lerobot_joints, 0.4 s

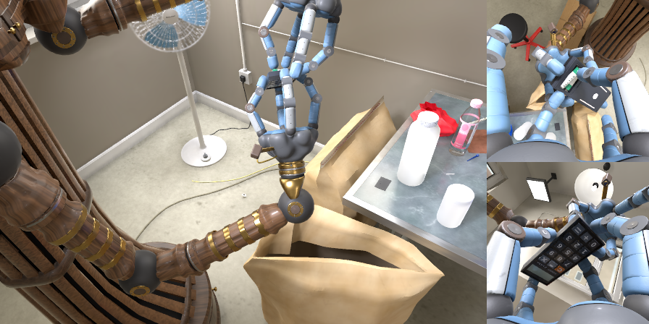R joints 3 14 -9 100 141 -67 10, 623 -21 500, 0 62 79, 100 0 0, 55, tips 0 -38 177, 58 1 178, 0 36 179, -96 2 180. L joints 22 93 -67 80 121 -103 61, 641 -31 540, -38 -38 -85, -92 21 32, 36, tips 0 34 178, 116 0 177, 0 -22 174, -116 0 177. Torso joints 351. Camera 534 -713 933, -2 72 -69, 99 -7 -11
{"right_j1.pos": 2.6, "right_j2.pos": 13.6, "right_j3.pos": -8.8, "right_j4.pos": 100.4, "right_j5.pos": 140.6, "right_j6.pos": -67.3, "right_j7.pos": 10.1, "right_grip.pos": 28, "right_thumb_x.pos": 0.0, "right_thumb_y.pos": -38.4, "right_thumb_z.pos": 177.3, "right_index_x.pos": 58.4, "right_index_y.pos": 1.5, "right_index_z.pos": 177.9, "right_middle_x.pos": 0.0, "right_middle_y.pos": 36.1, "right_middle_z.pos": 178.9, "right_ring_x.pos": -96.1, "right_ring_y.pos": 1.9, "right_ring_z.pos": 179.7, "left_j1.pos": 22.4, "left_j2.pos": 93.1, "left_j3.pos": -66.8, "left_j4.pos": 80.3, "left_j5.pos": 121.1, "left_j6.pos": -102.9, "left_j7.pos": 60.5, "left_grip.pos": 19, "left_thumb_x.pos": 0.0, "left_thumb_y.pos": 33.8, "left_thumb_z.pos": 178.4, "left_index_x.pos": 115.6, "left_index_y.pos": 0.0, "left_index_z.pos": 177.3, "left_middle_x.pos": -0.2, "left_middle_y.pos": -22.3, "left_middle_z.pos": 173.9, "left_ring_x.pos": -116.0, "left_ring_y.pos": -0.1, "left_ring_z.pos": 176.8, "t1.pos": 350.7}

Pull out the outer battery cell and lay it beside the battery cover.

{"right_j1.pos": 2.5, "right_j2.pos": 13.6, "right_j3.pos": -8.8, "right_j4.pos": 100.4, "right_j5.pos": 140.8, "right_j6.pos": -67.5, "right_j7.pos": 9.8, "right_grip.pos": 20, "right_thumb_x.pos": -1.0, "right_thumb_y.pos": -13.3, "right_thumb_z.pos": 165.3, "right_index_x.pos": 13.4, "right_index_y.pos": 3.1, "right_index_z.pos": 159.9, "right_middle_x.pos": 2.9, "right_middle_y.pos": -8.2, "right_middle_z.pos": 152.7, "right_ring_x.pos": -44.0, "right_ring_y.pos": 4.3, "right_ring_z.pos": 177.7, "left_j1.pos": 18.7, "left_j2.pos": 96.0, "left_j3.pos": -72.2, "left_j4.pos": 69.9, "left_j5.pos": 129.5, "left_j6.pos": -108.0, "left_j7.pos": 52.4, "left_grip.pos": 11, "left_thumb_x.pos": 0.0, "left_thumb_y.pos": 20.1, "left_thumb_z.pos": 171.9, "left_index_x.pos": 116.5, "left_index_y.pos": 0.0, "left_index_z.pos": 177.0, "left_middle_x.pos": 0.0, "left_middle_y.pos": -12.4, "left_middle_z.pos": 168.9, "left_ring_x.pos": -116.7, "left_ring_y.pos": -0.1, "left_ring_z.pos": 176.4, "t1.pos": 350.5}
